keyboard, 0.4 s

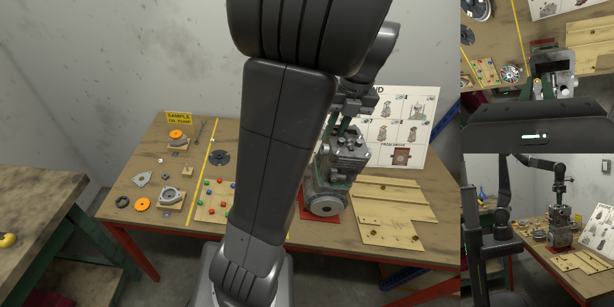R 281 384 459, 0 100 0, 98 0 -19, 17. Base. Head 9 46. Camera 1517, 0 72 70, 100 0 0

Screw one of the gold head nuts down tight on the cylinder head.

> f1 q48
